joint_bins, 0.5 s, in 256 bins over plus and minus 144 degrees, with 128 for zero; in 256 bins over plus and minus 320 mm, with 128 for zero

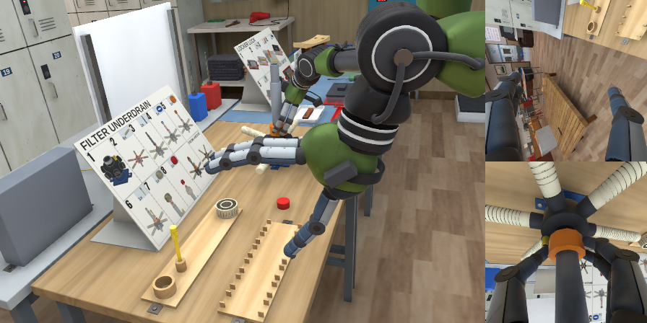R joints 43 -4 85 -9 -34 -128, 445 -502 117, 46 10 -88, -18 98 2, 45, tips 0 -31 145, 12 31 146, -12 30 146. L joints 1 -40 141 0 -84 -1, 356 223 316, 83 1 -56, -56 0 -83, 126, tips 0 75 145, 12 -74 147, -12 -74 147. Torso joints 824. Base. Camera 257 630 590, 24 -86 -45, -97 -22 -10

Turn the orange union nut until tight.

115 131 124 104 98 178 61 128 128 128 128 128 128 128 128 128 128 128 128 128 128 128 255 128 128 128 128 128 128 128 128 128 128 128 128 128
